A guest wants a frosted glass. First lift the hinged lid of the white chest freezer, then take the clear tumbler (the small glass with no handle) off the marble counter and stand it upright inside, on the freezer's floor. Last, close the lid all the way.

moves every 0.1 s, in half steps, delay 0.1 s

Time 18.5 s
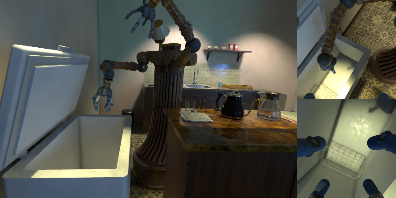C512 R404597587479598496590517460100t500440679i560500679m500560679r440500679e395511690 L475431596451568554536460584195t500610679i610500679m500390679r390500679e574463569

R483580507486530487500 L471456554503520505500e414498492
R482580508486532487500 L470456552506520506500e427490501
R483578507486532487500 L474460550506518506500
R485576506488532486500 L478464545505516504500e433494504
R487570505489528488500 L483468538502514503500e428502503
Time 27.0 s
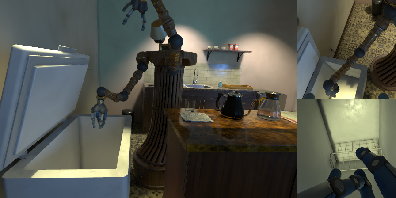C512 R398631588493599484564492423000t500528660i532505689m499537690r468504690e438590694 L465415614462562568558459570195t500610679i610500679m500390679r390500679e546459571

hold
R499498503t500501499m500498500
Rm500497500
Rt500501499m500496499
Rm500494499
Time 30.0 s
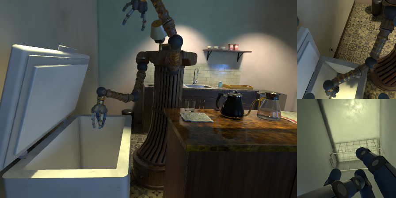C512 R398631588493598484564493423000t500529660i532505689m499538691r468504690e468585678 L465415614461562568558459570195t500610679i610500679m500390679r390500679e546459571

Re507488489
Re522478478
Re530470471
R501496502e531466470
Rt500500499e530464469
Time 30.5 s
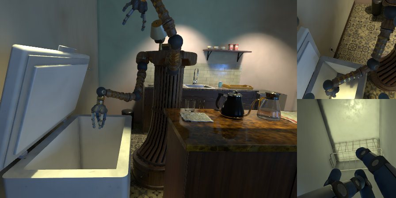C512 R398631588493598484564492423000t500529659i532505689m499538691r468504690e475580673 L465415614462562568558459570195t500610679i610500679m500390679r390500679e546459571

Rm500497499e529462470
Re527458471
Rt500499501e526454469
Rt500498502e524452470
Rm500498500e521452472
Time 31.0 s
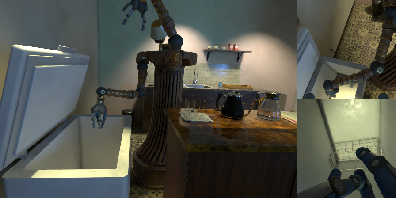C512 R398631588493598484564492423000t500527660i532505689m499536690r468504690e484569665 L465415614462562568558459570195t500610679i610500679m500390679r390500679e546459571

Re516448472
Rt500500501e514446473
Rm500497500e510444473
Rt500501499e508442474
Rt500503497m500495499e504440475
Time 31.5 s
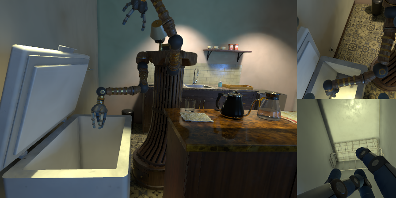C512 R398631588493598484564492423000t500527661i532505689m499537691r468504690e489555658 L465415614461562568558459570195t500610679i610500679m500390679r390500679e546459571

Rm500496499e499440478
Rt500502499e495440480
Rm500496499e491436480
Rt500503498e487438482
Re485440486
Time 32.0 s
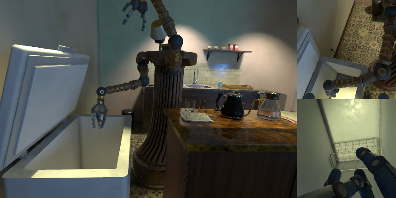C512 R398631588493598484564492423000t500528661i532505689m499536690r468504690e490537652 L465415614461562568558459570195t500610679i610500679m500390679r390500679e546459571

Rt500499500e481442488
R502498503e478442490
Rt500501498e472444491
Rt500501499m500497499e468446493
Re465448495
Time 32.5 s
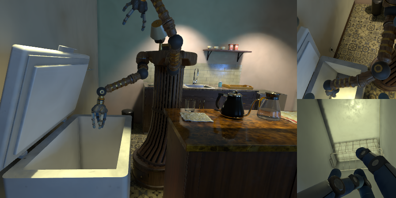C512 R398631588493598484564492423000t500527661i532505689m499535690r468504690e485520649 L465415614461562568558459570195t500610679i610500679m500390679r390500679e546459571

Re464450498
Rt500500501e461456497
Re459460501 Le497504499
Rt500500499e455460503
Rt500503497e456464504
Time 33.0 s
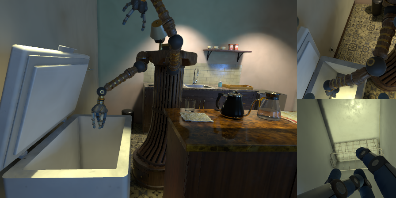C512 R398632588492598484564493423000t500527661i532505689m499535690r468504690e476505649 L465415614461562568558459570195t500610679i610500679m500390679r390500679e546459571

Rt500502498m500498500e457468506
R501496502e457474506
Rt500501499m500498500e459484505
Rm500497499
Rt500501499m500496499
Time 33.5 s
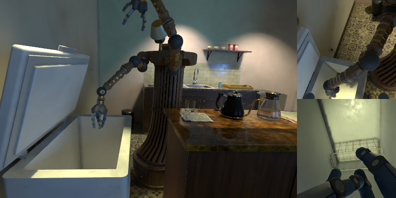C512 R398631588492598484564493423000t500527661i532505689m499536690r468504690e467497651 L465415614461562568558459570195t500610679i610500679m500390679r390500679e546459571

hold
Rm500498500
hold
R499500505500502500500m500497499
R498506513500508500500
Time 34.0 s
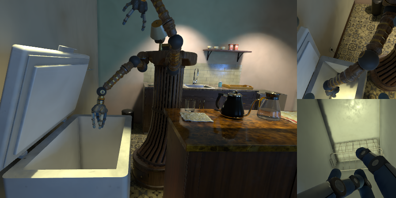C512 R398631588492599485563493423000t500527661i532505689m499536690r468504690e467497651 L465415614461562568558459570195t500610679i610500679m500390679r390500679e546459571

R498512520501516497500t500501499e509530495
R495520531502524496500m500498500e513538495
R493528536502530496500e515548494
R491534540502534496500m500498500e519560493
R491536544504536495500m500496499e525568495
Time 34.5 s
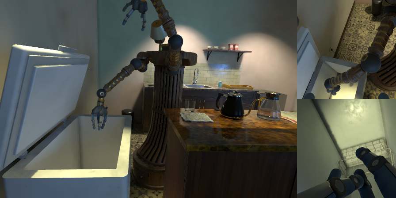C512 R396638596492599489543493410000t500527661i532505689m499536690r468504690e472505650 L465415614462562568558459570195t500610679i610500679m500390679r390500679e546459571

R491534544503536494500e521572497 Le496504498
R491534544503536494500e516574500
R491536544504536495500e508564502
R491534544502536496500t500500499m500498499e492542502
R491534544502536496500
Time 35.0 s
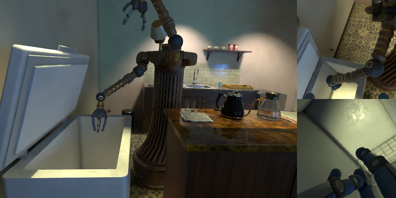C512 R393648608495600494508495400000t500527661i532505689m499535690r468504690e476520650 L465415614462562568558459570195t500610679i610500679m500390679r390500679e546459571

R490536543503536494500t500500501
R489542545503536494500t500501499m500501501
R489546545501536495500t500501499
R493554548500536496500t500501499m500499500
R493562548498534497500t500506495m500495499e483556510
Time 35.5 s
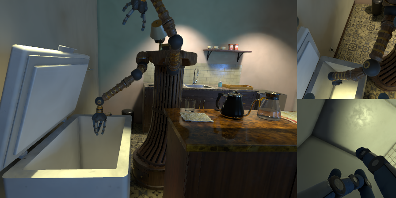C512 R391661619498600498473497404000t500527661i532505689m499537691r468504690e472529651 L465415614461562568558459570195t500610679i610500679m500390679r390500679e546459571

R495570547497534495500t500506495e480564514
R496576544495532496500t500501499e482568517
R495578540494528497500t500501499e487574521
R497576539495526499500e483566522
R497566532495522499500t500501499e479550519
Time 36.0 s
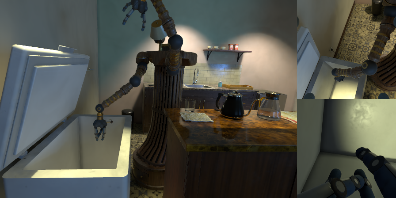C512 R390682631501600495446496416000t500528660i532505689m499536690r468504690e468546655 L465415614461562568558459570195t500610679i610500679m500390679r390500679e546459571

R498552524495516499500t500502499e489552520
R500538521496510500500t500501499e504550519
R502528515496508500500t500502498
R502524511497508499500t500500499
R500522512497506499500t500501498m500497499
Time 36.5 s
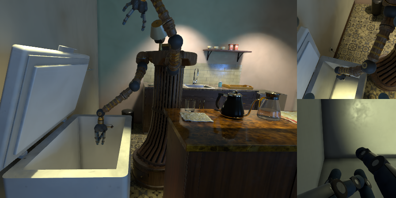C512 R390693635501600491437494423000t500528660i532505689m499536690r468504690e467556659 L465415614461562568558459570195t500610679i610500679m500390679r390500679e546459571

R500522512497506499500t500500499
R499518510t500502498
R500508507498502501500m500499500
hold
hold
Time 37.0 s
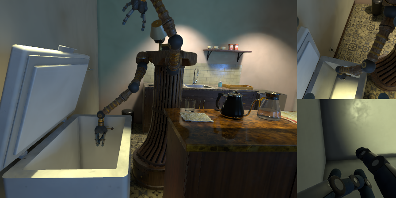C512 R389697637501599490435493425000t500528660i532505689m499537690r468504690e466558660 L465415614461562568558459570195t500610679i610500679m500390679r390500679e546459571

hold
Re486494499
Rm500497499e469476495
Re458464492
Rt500502498e455462494
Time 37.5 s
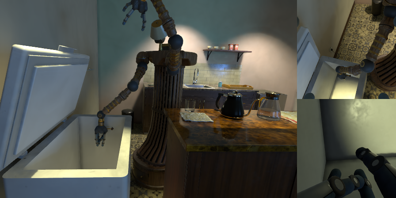C512 R389697637501599489435492425000t500528660i532505689m499536690r468504690e461553659 L465415614461562568558459570195t500610679i610500679m500390679r390500679e546459571

Re452464498
Rt500503498e449466500
Re448468502
Rt500502499e450472506
Re465484507
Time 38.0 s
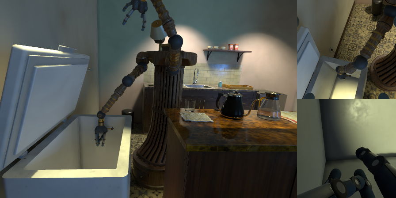C512 R389697637500599490435492425000t500529660i532505689m499536690r468504690e448542659 L465415614461562568558459570195t500610679i610500679m500390679r390500679e546459571

Rm500494499
hold
R501498502t500501499m500498500
Rt500501499
Rt500499500
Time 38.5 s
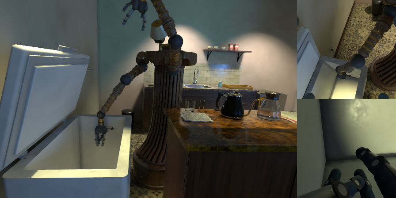C512 R389697636501599490435493425000t500529660i532505689m499537690r468504690e447541659 L465415614461562568558459570195t500610679i610500679m500390679r390500679e546459571

R501500502t500501499 L499500505
R501506502e499516503 L501506506e493510500
R500516504t500500499e498524501 L501516506e494520501
R500526504t500501498e498534501 L500526504e494528501
R501532502t500501499e499540503 L500532504e495536499
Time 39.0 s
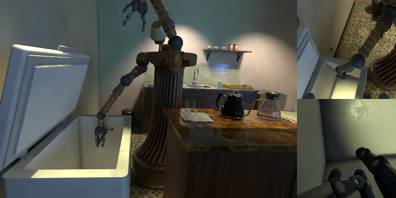C512 R389701637501599490435493425000t500528660i532505689m499537690r468504690e447545659 L465419614462562568558459570195t500610679i610500679m500390679r390500679e546463571

R501538502t500502498e499548503 L500538504e496542498
R501546502m500497499e499556505 L500546504e495548496
R501548502e499556505 L500548504e495550496
R499542503e499552503 L500544504e496548498
R499542503m500498500e499552503 L501542506e495546499
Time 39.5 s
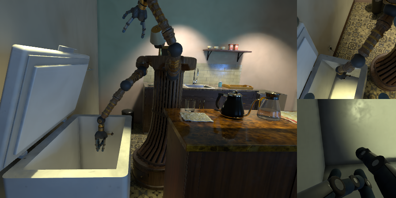C512 R389714637501599490435493425000t500528660i532505689m499536690r468504690e447557659 L465431614461562568558459570195t500610679i610500679m500390679r390500679e547475570

R501540502e499550503 L501540506e495544499
R501536502m500498500e499546503 L500536504e496540500
R501536502m500497499e499546503 L502538503e496540500
R501536502m500496499e498546501 L502538503e494542501
R501538502e498548501 L500540504e494544501
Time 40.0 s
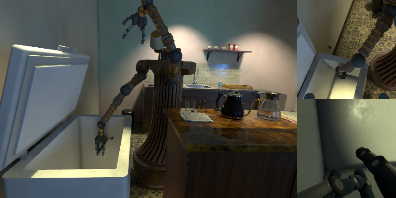C512 R389725637501599490435493425000t500528660i532505689m499536690r468504690e447569659 L465443614461562568558459570195t500610679i610500679m500390679r390500679e547487570

R500540500m500498500e499550503 L499542505e493544500
R499544503e500552504 L501542506e495546499
R499540503e499550503 L501540506e496544500
R501540502m500496499e499548503 L500540504e496544500
R501540502e499550503 L500540504e495544499
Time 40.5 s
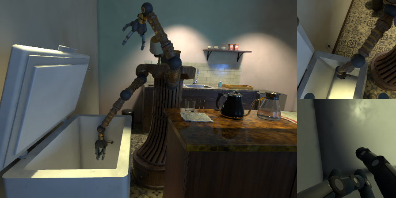C512 R389737636501599490435493425000t500528660i532505689m499537691r468504690e446581659 L465455614461562568558459570195t500610679i610500679m500390679r390500679e547499570

R501538502e499548503 L500538504e495542499
R501536502e499544503 L500536504e496540500
R501536502e499546503 L500538504e496540500
R499538503m500498499e499548503 L502538503e495542499
R501538502e499546503 L502538503e495542499
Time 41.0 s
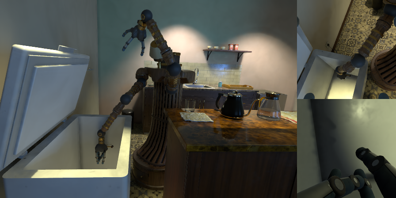C512 R389748637501599490435493425000t500528660i532505689m499536690r468504690e447592659 L465466614461562568558459570195t500610679i610500679m500390679r390500679e547510570

R501538502e499546503 L500538504e496542500
R501538502m500501500e499546503 L500538504e494542501
R501538502t500497503m500497500e499548503 L500540504e496544500
R501538502e499548503 L500540504e495544499
R499536503t500498502e499546503 L500536504e494540501
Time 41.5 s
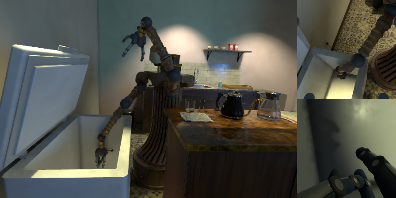C512 R389759637501599490435493425000t500526661i532505689m499535690r468504690e447603659 L465477614461562568558459570195t500610679i610500679m500390679r390500679e547521570

R499536503e498544501 L500534504e494538501
R501532502t500501499e500540500 L501532506e493536504
R500524500e501532497 L501524506e493530504
R500514500t500501499 L500514504e492520502
R501506502t500501499 L500506504e495510499
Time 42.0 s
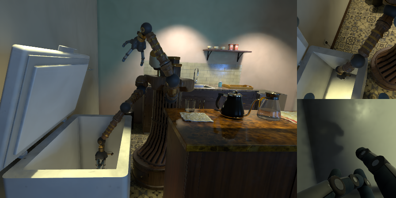C512 R389767637501599490435493425000t500526661i532505689m499535690r468504690e447611659 L465484614461562568558459570195t500610679i610500679m500390679r390500679e546529571

hold
hold
Rt500501499
hold
hold
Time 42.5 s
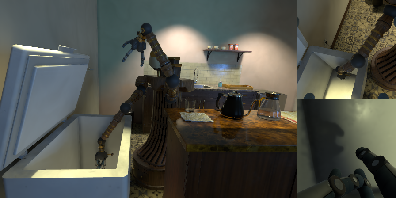C512 R389767637501599490435493425000t500527661i532505689m499535690r468504690e447611659 L465485614461562568558459570195t500610679i610500679m500390679r390500679e546529571

R501506502e499514503 L500506504e496510500
R501518502e499528503 L500520504e496522500
R501530502e499538503 L499530503e496534500
R500530500e499538503 L499530503e496534500
R500518500 L500518504e496522500
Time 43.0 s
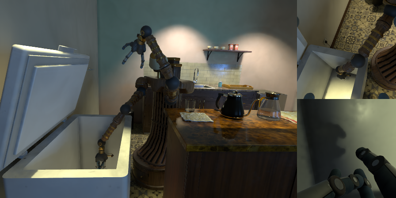C512 R389773637501599490435493425000t500527661i532505689m499535690r468504690e446617659 L465491614461562568558459570195t500610679i610500679m500390679r390500679e546535571

hold
hold
hold
hold
R499500503
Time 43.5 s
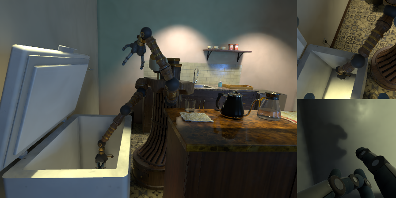C512 R389774636501599490435493425000t500527661i532505689m499535690r468504690e447617659 L465491614461562568558459570195t500610679i610500679m500390679r390500679e546536571

R499502503 L502502503
R501506502 L500506504
Re501514502 L500506504e495510499
R501502502
hold
